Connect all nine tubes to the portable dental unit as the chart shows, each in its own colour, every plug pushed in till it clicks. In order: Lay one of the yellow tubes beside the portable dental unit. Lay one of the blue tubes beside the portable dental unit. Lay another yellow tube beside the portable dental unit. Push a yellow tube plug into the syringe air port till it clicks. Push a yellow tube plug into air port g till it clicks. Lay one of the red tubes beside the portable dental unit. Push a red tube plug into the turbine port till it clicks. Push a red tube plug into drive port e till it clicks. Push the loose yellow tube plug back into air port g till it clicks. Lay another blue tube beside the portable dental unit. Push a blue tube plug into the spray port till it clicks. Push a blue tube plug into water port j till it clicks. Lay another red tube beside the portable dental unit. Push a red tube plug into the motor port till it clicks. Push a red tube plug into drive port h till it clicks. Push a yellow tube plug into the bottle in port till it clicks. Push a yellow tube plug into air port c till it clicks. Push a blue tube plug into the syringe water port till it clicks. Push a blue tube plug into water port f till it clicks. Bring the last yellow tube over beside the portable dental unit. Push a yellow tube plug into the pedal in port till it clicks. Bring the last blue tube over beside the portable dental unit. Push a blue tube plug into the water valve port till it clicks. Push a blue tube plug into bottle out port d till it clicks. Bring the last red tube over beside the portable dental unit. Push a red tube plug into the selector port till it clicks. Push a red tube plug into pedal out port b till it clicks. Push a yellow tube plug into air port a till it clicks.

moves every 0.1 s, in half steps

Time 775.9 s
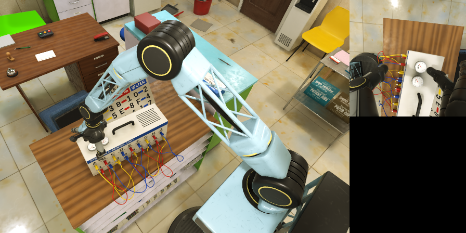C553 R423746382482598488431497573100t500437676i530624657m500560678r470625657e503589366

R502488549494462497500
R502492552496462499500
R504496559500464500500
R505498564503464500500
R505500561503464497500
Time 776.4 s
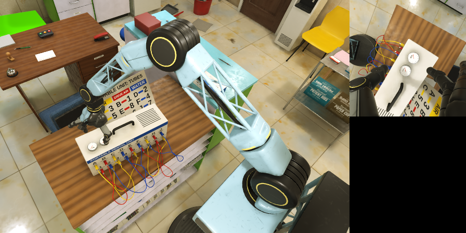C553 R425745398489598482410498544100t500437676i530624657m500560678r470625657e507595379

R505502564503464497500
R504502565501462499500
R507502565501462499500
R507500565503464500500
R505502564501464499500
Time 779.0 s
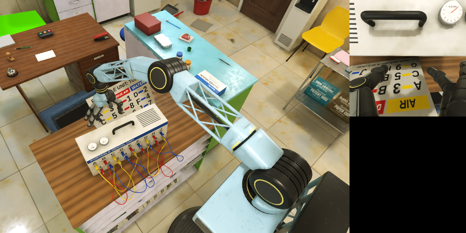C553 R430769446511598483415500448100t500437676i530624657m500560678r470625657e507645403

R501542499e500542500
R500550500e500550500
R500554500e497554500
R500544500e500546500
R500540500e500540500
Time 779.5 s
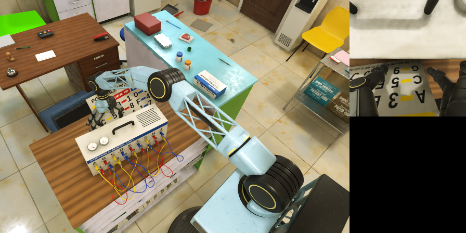C553 R430782446511598483415501448100t500437676i530624657m500560678r470625657e507658403

R501542499e500542500
R501546499e500546500
R500544500e500546500
R500544500e500546500
R500538500e500540500
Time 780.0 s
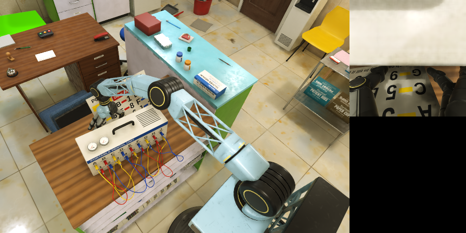C553 R430795446511598483415501448100t500437676i530624657m500560678r470625657e507670403

R500526500e500530500
R500510500
hold
hold
hold
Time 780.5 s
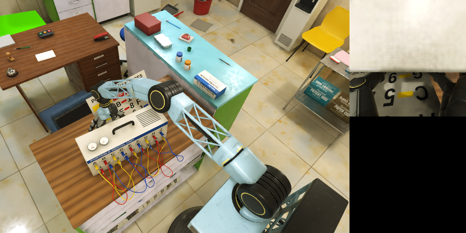C553 R430798446511598483415500448100t500437676i530624657m500560678r470625657e507674403

hold
R506500494
R513500490
R514500488
R514500488i500499501
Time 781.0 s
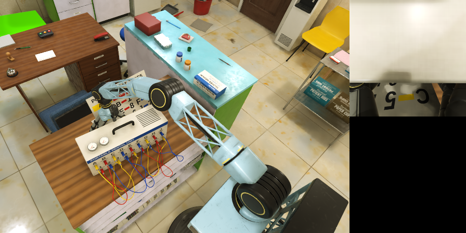C553 R432798444511598483414501449100t500437676i530625656m500560678r470625657e508671403

R514500486
R517498483i500498502
R518500481
R519500477i500496504
R521500476497486503500
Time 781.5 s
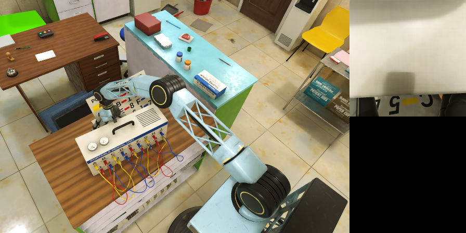C553 R434798443511598483411502454099t500438676i530628653m500560678r470625657e509667404

R524500473i500494506
R526500470
R529502467
R530506465i500494506
R532508464t500497500
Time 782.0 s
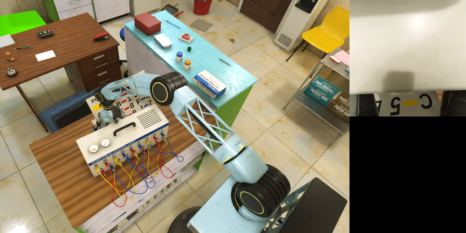C553 R436797441511598484412502452097t500439676i530630652m500560678r470625657e510663403

R535510461t500496500i500492507
R537512461i500491508
R539514460t500494500i500489510
R539518460i500487512
R540520458t500492500
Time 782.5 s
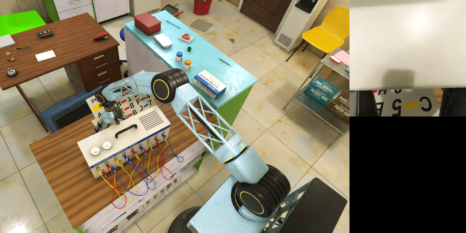C553 R438795438511598485413503451096t500441675i530631650m500560678r470625657e511658403

R540520458t500491500i500485513
R537520461t500490500i500484515
R535522464i500483515
Rt500489500i500481516
Ri500478519
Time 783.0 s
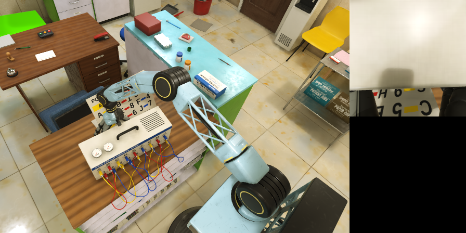C553 R440796436511598484413501451097t500440675i530631651m500560678r470625657e512656403

Rt500489500i500479518
Ri500479517
Rt500490500i500478517
Rt500490500i500478517
Ri500477517
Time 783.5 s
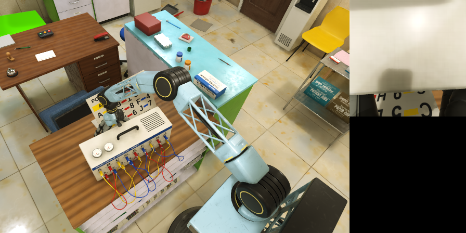C553 R440797435509598482412500452100t500437676i530627655m500560678r470625657e513656404

Ri500477517
hold
Ri500478517
Ri500478516
Rt500493499i500481513
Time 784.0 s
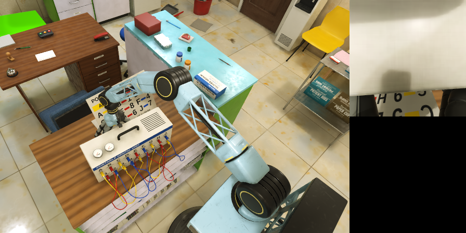C553 R441797434509598482412499452102t500435677i530621660m500560678r470625657e513656404

Rt500494499i500483512
hold
Rt500495498i500485511
Rt500496498i500486511
Ri500486510
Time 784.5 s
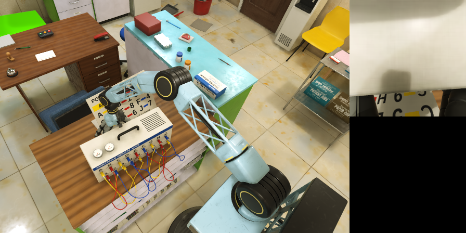C553 R441798434509598482412499452102t500435676i530622659m500560678r470625657e513656404

Rt500496499i500485511
R521504484i500486511
R527506481501486499500t500498500i500488509
R532506475i500489508
R536504471500484497500t500498500i500490507
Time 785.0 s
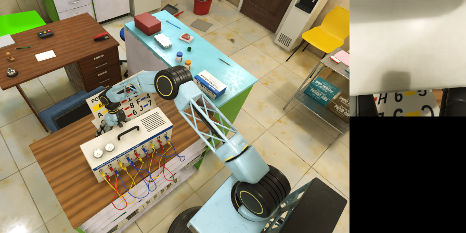C553 R442797434509598482412499452101t500436675i530620661m500560678r470625657e514655404

R540506470500482497500t500498500i500490507
R540508470i500491507
R542510468501482499500t500497500i500491506
R543512467i500491506
R545514465499480499500i500491506
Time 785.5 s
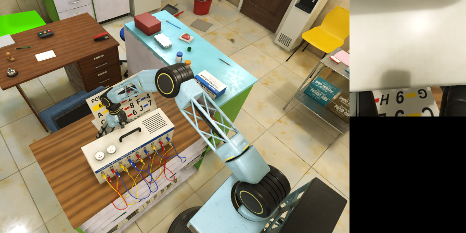C553 R445796432510598483413500451098t500439675i530623659m500560678r470625657e514651404

R547516465i500492505
R547518465499480499500t500494501i500493505
R546518464499480499500i500493505
R547518462499480499500i500492506
R546518464t500493500i500493505
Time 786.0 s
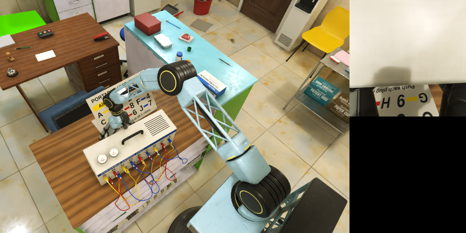C553 R449796430510598482415499448097t500439676i530629652m500560678r470625657e517648404

R543518464500482497500t500492500i500493505
R539520468i500493506
Rt500491500i500492506
R532520473i500493506
R531516474501484499500t500490499
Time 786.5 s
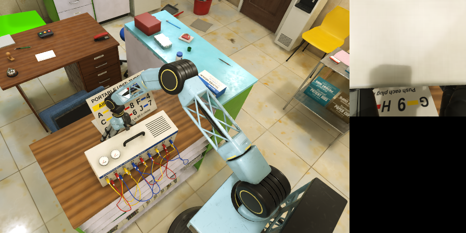C553 R451796428510598482416499446099t500438676i530632649m500560678r470625657e517647404

Rt500491499i500491507
Ri500490507
R525512480i500490508
Ri500490507
Rt500496499i500489508
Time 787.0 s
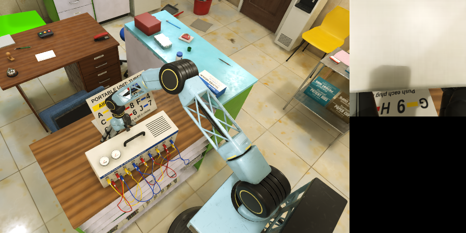C553 R451797427510598482415498447103t500434676i530628653m500560678r470625657e518647405

Ri500489508
Rt500498499i500491507
R522506485t500499500i500491507
R520506488i500490508
R515506490t500500501
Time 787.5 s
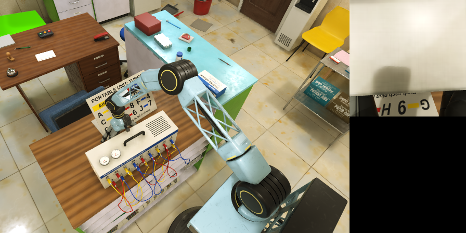C553 R452798428511598482415500447103t500434676i530627654m500560678r470625657e517648404

R513504493t500501500
R511502494i500490509
R510502496t500501500i500490509
R507502498t500501500i500489510
R506504500t500502500i500485512
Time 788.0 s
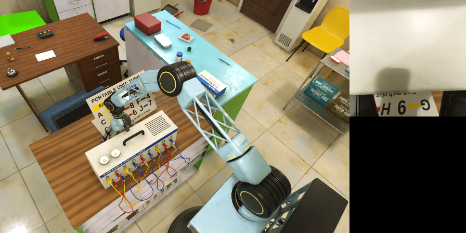C553 R451798428512598483416501446102t500435676i530627655m500560678r470625657e516649404

R504504501i500485512
R503504503t500502500i500485512
R503506503i500486511
R500506503i500487510
R500504503i500490508
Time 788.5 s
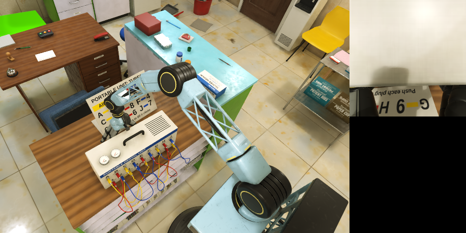C553 R450799430512598482417500444100t500437676i530618662m500560678r470625657e516651405

R499504504i500492506
R496504504
R496504504
R496504504
R494502506i500501499
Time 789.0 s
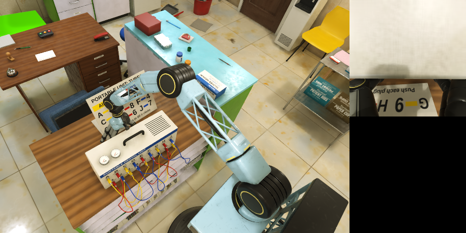C553 R449800431512598483419500441100t500437676i530611667m500560678r470625657e515653405

R493502507i500511492
R493502507i500513490
R494502506
R496500507i500504496
R496500507
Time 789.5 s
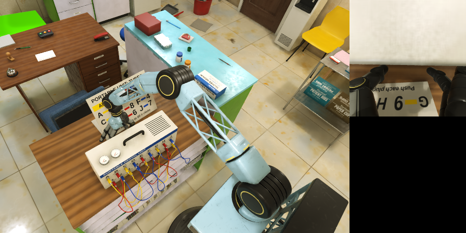C553 R448800433512598483419500441100t500437676i530622659m500560678r470625657e514655405

R493502507i500503497
Ri500505496
hold
Ri500503497
hold
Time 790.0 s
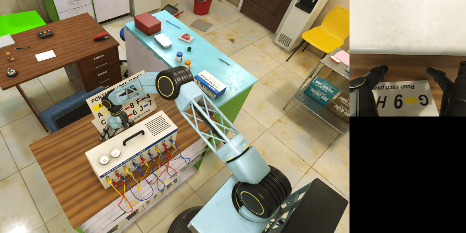C553 R447801434512598484419500441100t500437676i530625657m500560678r470625657e514656405

R501498501
R500480503
R497458503
R494430506
R492408509
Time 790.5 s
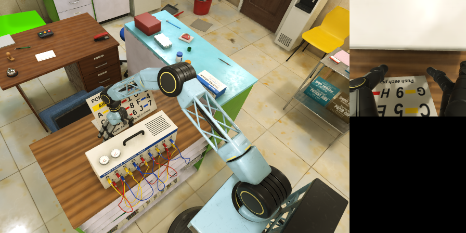C553 R446789435512598484419500441100t500437676i530625657m500560678r470625657e516651404

R493396510
R495396509
R497396506
R499394501
R499394496499502499500
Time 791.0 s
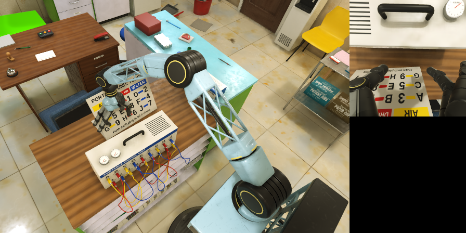C553 R445760436512598484419500441100t500437676i530625657m500560678r470625657e521633400

R497396486t500499500m500501500
R494408463499506499500t500496500m500504500
R490422438499510499500t500493500m500508500
R487444418499512499500t500490500m500510500
R485462406499514499500t500488500m500511500
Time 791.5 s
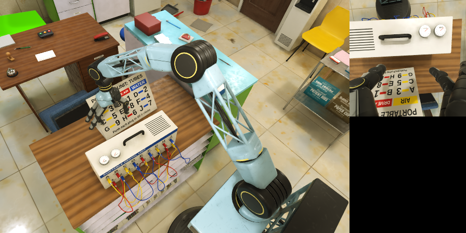C553 R443739421510598483415500448116t500429676i530625657m500569678r470625657e525616391

R485472400499516499500t500487500m500511500
R485472400496516499500t500488500m500512500
R484472398497516500500t500490500m500511500
R485474400497516500500t500490500m500511500
R484474398497514500500t500490500m500508500
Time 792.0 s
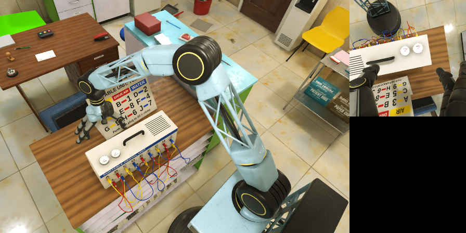C553 R439732393508598480408500462152t500412676i530625657m500588678r470625657e525604378

R484474398496514499500t500493500
R485474400496516499500
R485474400497516500500
R485472400499516499500
R487472398499516499500
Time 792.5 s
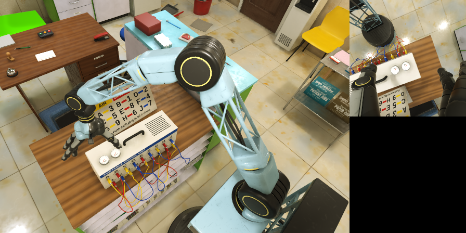C553 R434725365506597477403500476152t500407676i530625657m500591678r470625657e525596365

R485474400497514500500
R485476406496514499500
R490480424496512499500
R492486445497508500500
R494492469
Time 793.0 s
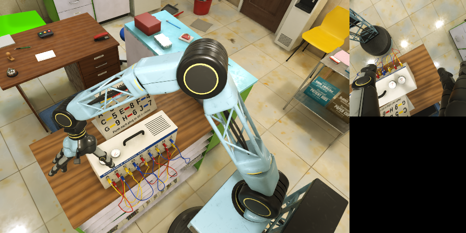C553 R431720344504597475401500486152t500407676i530625657m500591678r470625657e525591354

R498496487
hold
hold
hold
R500500500500502500500
hold
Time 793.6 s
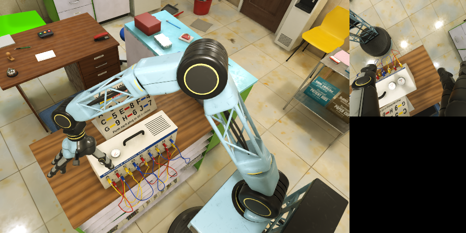C553 R431719343504597475401500487152t500407676i530625657m500591678r470625657e525591354

R500500500500500500500
hold
hold
hold
hold
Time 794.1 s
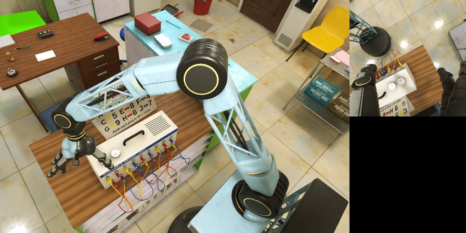C553 R431720343504597475401500487152t500407676i530625657m500591678r470625657e525591354

hold
hold
hold
hold
hold
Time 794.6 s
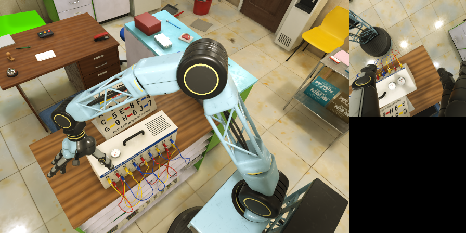C553 R431719343504597475401500487152t500407676i530625657m500591678r470625657e525591354

done
